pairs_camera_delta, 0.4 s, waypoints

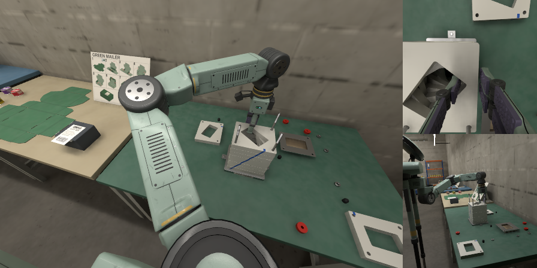R 201 -32 590, 0 70 72, 28 -69 67, 31. Base. Camera 571, 0 -70 -71

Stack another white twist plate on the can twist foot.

position x=-7 y=-37 z=-32 rotation rx=+0.0 ry=+6.9 rz=+7.0 grip=+17 | base forward=+0 left=+0 turn_left=+0.0
